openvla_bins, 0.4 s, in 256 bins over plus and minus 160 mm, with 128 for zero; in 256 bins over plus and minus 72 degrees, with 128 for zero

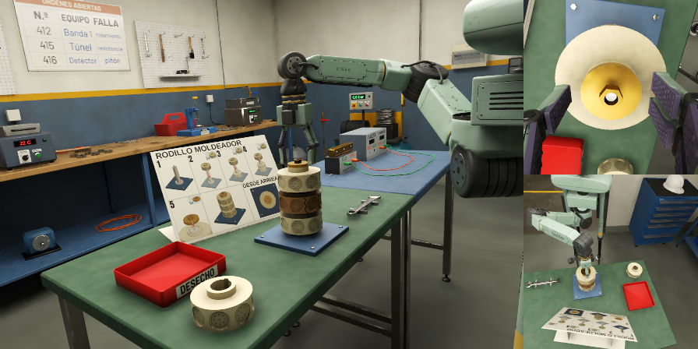R 99 -43 991, 8 97 22, 85 5 -53, 76. Base. Camera 1213, -8 -97 -22

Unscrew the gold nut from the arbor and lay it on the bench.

128 128 128 128 128 129 64 128 128 128
